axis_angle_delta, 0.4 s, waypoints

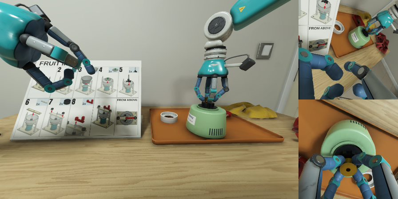R 497 -237 127, -1 0 -100, 39 92 0, 20, tips 0 -17 121, 17 0 122, 0 16 122, -16 0 122. L 394 106 216, 45 -76 -47, 23 -41 88, 6, tips 0 0 123, 19 0 91, 0 -19 91, -19 0 91. Base. Camera 171 -6 207, 97 -7 -24, -7 -100 0

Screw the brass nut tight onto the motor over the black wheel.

right position: 0.0 0.0 0.1; rotation: 0.00 0.00 1.00 27.8; gripper: 2.7; thumb: 0.0 -0.4 0.0; index: 0.3 0.0 0.0; middle: 0.0 0.3 0.0; ring: -0.4 0.0 0.0
left position: -0.1 0.0 0.0; gripper: 0.6; thumb: 0.0 0.0 0.0; index: 0.0 0.0 0.0; middle: 0.0 0.0 0.1; ring: 0.0 0.0 0.0
base: 0.0 0.0 0.0
